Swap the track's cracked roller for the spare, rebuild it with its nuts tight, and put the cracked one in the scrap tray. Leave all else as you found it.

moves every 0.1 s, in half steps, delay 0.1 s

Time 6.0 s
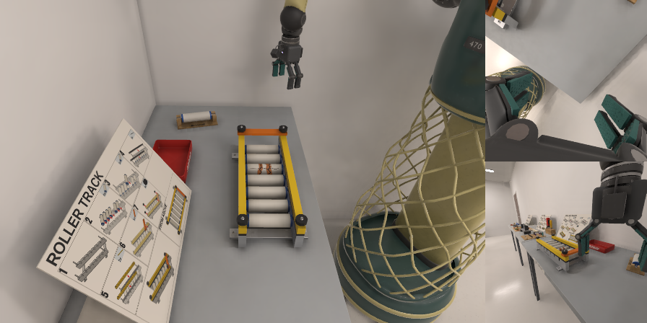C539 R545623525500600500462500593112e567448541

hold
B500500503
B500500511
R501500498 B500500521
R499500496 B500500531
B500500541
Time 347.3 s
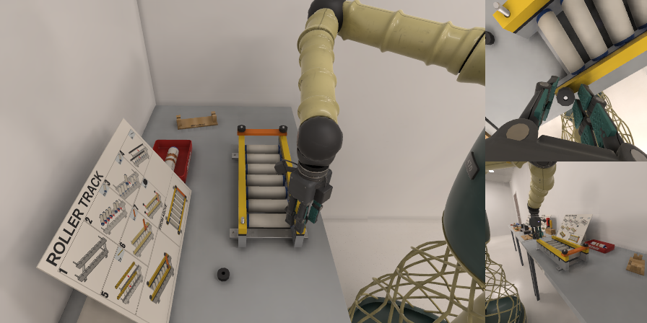C539 R541641369501600500569500572037e563553484

R500500500502396501500e499492498
R498500499502396501500e498492499
R500500500500396500500e500492500
R500500500500396500500e499490496
R500500500502398501500e497492495
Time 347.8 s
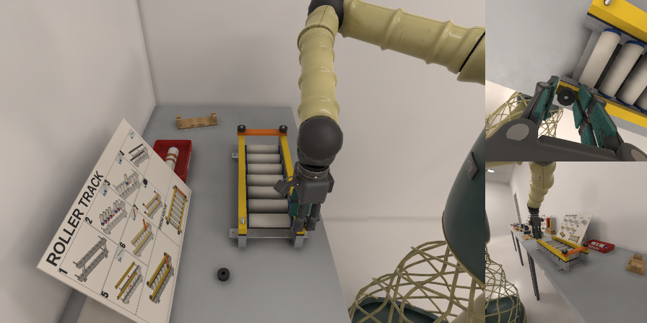C539 R541641369501600500478500597037e563551483

R501498498502398501500e497492495
R501498498500396500500e499492496
R500500500500396500500e501494498
R500500500500396500500e500494500
R500500500502396501500e499494498
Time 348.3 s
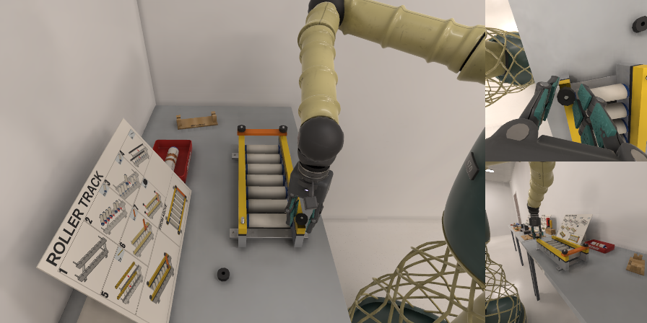C539 R541641369500600500407500536037e562549482

R500498500502398501500e500492500
R500498500500398500500e502494501
R500498500500396500500e501492498
R500500500502396501500e500494500
R501500498502396501500e499496498
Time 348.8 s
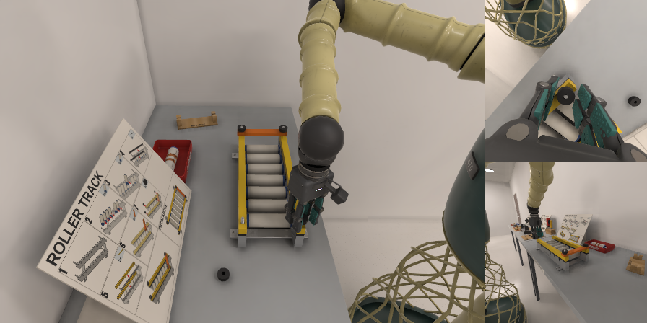C539 R541640369500600500418500442037e562547482

R501500498500396500500e501496498
R500500500500398500500e502494501
R500500500500400500500e501494498
R500498500500400500500e501494498
R500498500500402500500e502494501
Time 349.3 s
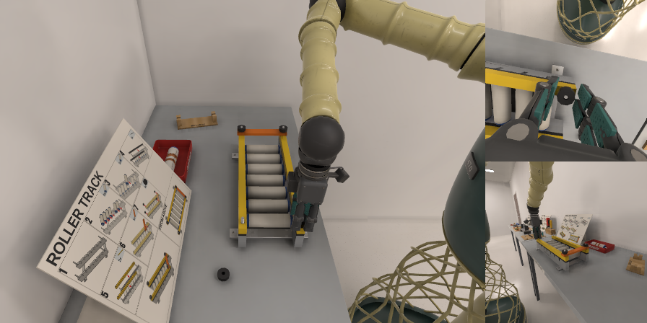C539 R541641369500600500502500400037e562545482

R500500500502402501500e500498500
R500500500502400501500e499500498
R501500498500402500500
R500500500500432500500e501494498
R500498500500472500500
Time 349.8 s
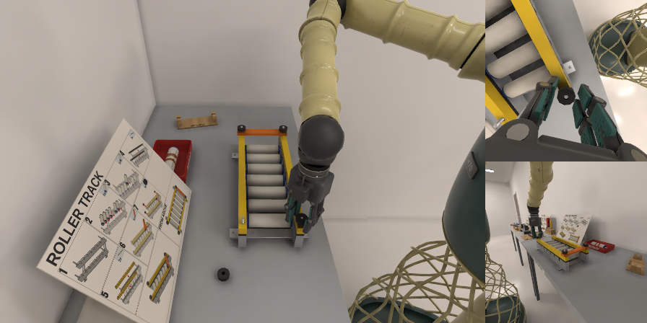C539 R541641369500600499582500442037e562544482

hold
R500500500500500500463
hold
hold
hold
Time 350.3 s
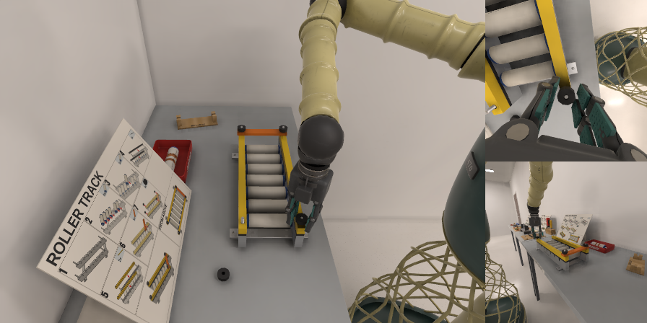C539 R541640369500600499588500453034e563544482

hold
hold
R500500500500542500500e500504500
R500500500500584500500e499506498
R500500500500598500500e499506502
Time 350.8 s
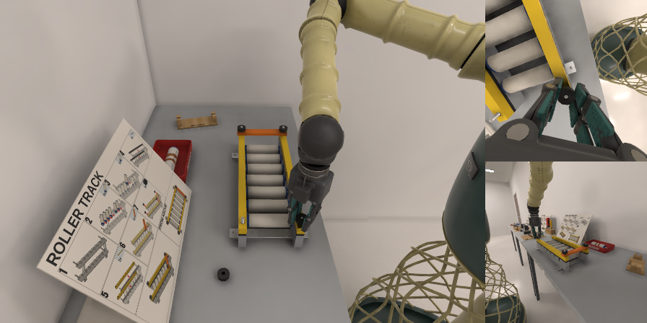C539 R541640369500600499582500442024e563544482

R500500500500598500500
R500500500498598499500e501504502
R500500500498598499500e501510502
R500500500498598499500e501508502
R501500498498598499500e500508500
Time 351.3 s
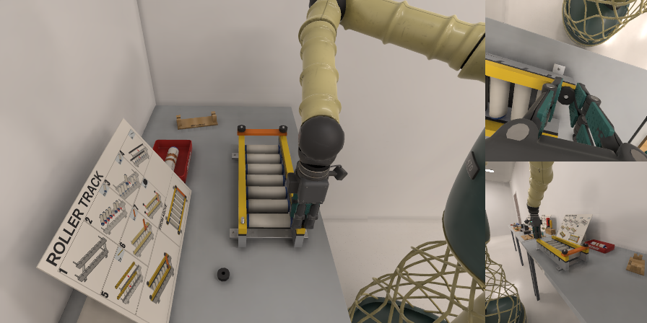C539 R541641369500600500493500400024e562545482

R501500498498600501500e501508502
R501500498498602501500e501508502
R500500500498604501500e503508505
R500500500498604501500e503510505
R500500500498602501500e503510505
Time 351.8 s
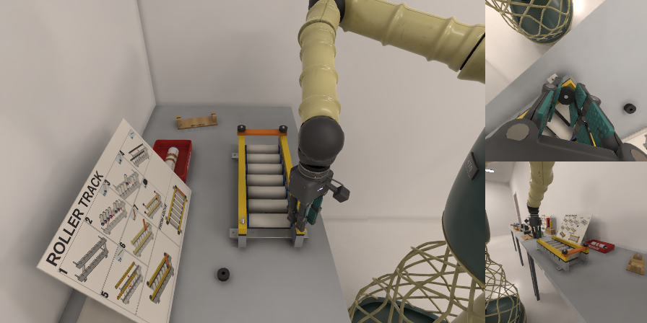C539 R541641369500600501414501449024e562546482

R501500498498602501500e501508502
R501500498498604501500e501508502
R501500498498604501500e503508505
R500500500499604502500e501508502
R500500500499604502500e501508502
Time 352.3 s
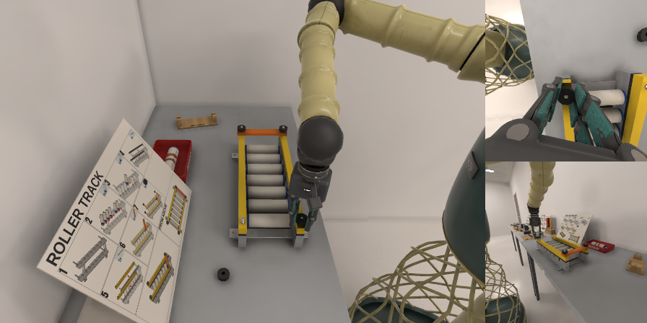C539 R541641369501600501409500542024e562548482

R500500500499604502500e501508502
R500500500499602502500e501508502
R500500500499604502500e503506505
R500500500499604502500e503506505
R500500500499604502500e503508505
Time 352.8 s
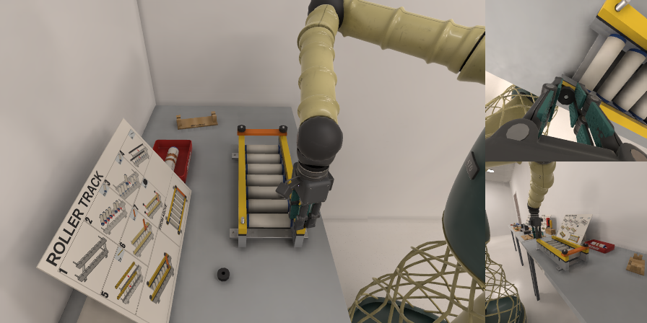C539 R541641369501600500485500599024e563550483

R500500500499604502500e501508502
R500500500499604502500e501506502
R500500500499604502500e501506502
R500500500499602502500e503508505
R500500500499602502500e503508505
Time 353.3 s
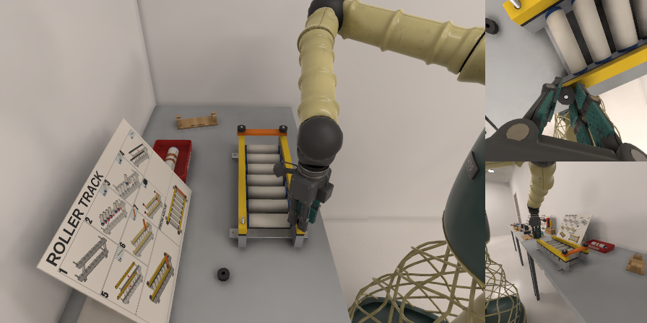C539 R541641369501600500567499574024e563553484

R500500500499576502500
R500500500499534502500
R500500500499508502500
hold
R500500500499500502513
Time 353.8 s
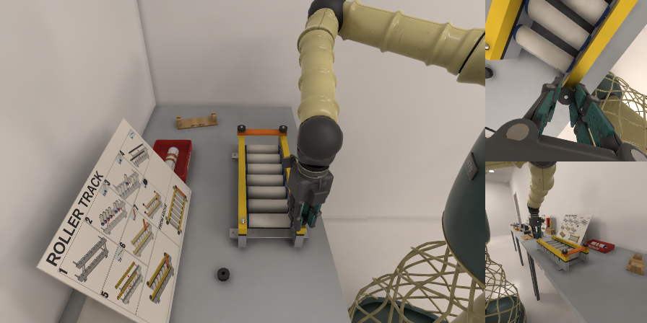C539 R541641369501600500596499529024e563553484

hold
hold
hold
hold
R500500500500472500500e500502500
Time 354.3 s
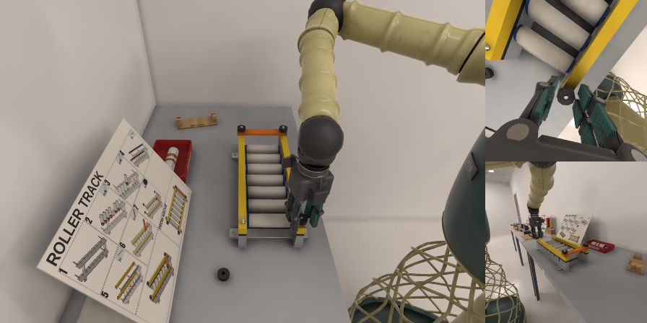C539 R541641369500600500596500529037e563553484

R500500500500430500500e500498500
R501500498500406500500e499494498
R501500498502398501500e497492495
R500498500502396501500e499492498
R500498500502396499500e498492499
